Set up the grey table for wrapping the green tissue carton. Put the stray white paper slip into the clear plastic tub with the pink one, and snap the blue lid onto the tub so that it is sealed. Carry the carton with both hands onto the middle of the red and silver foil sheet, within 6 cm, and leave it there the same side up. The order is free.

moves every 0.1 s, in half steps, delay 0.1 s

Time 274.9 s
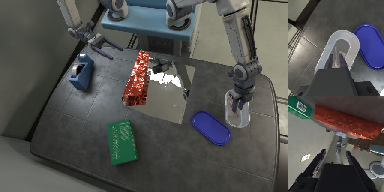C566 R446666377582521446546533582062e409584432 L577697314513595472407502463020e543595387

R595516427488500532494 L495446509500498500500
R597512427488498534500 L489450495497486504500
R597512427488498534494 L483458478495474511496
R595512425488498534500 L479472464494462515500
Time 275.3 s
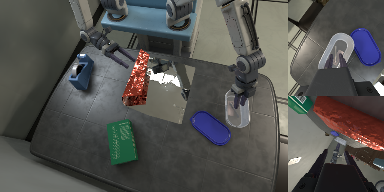C566 R463669364577533445537547580050e423582430 L575688314513595471410499456015e541591390

R595514425488498534493 L478486454492456517500
R595512425488496534500 L475494451492454517500
R597512425488494532494 L475496451492454517495
R595512425490494532500 L475498451492454517500
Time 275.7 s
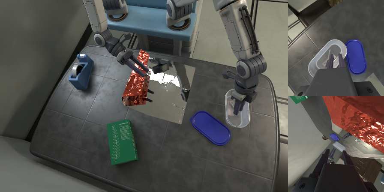C566 R478671352571543444525558577037e431583428 L571686307511595471424489436010e540593387

R595512425490494534494 L475500451492452517500
R595512427490494534500 L475502451492452517500
R595512427490494534494 L476504453492454519500
R595512425490492534500 L478510454492454519500
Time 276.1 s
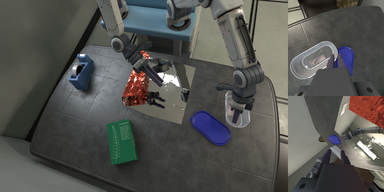C566 R498674337563555445507567574025e444587422 L566686297509595469452477415011e538599381

R593512427492492533493 L478514456494454519496
R582510435492492529500 L481518464494460515500
R569508445493494523500 L486518470496466513500
R558506450495494521493 L489518475496470513500
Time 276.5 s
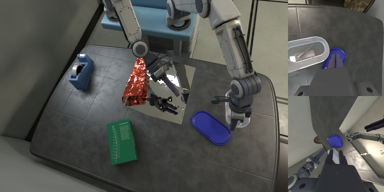C566 R512676326555563445492570571018e452593417 L563689290508595468475471408003e538603377

R556510452495494521500 L487520475496472513500
R557516454495494521500 L487520477496472513500
R557522454495492521500 L489522477495472511500
R557538454495492523496 L489522477495470511495
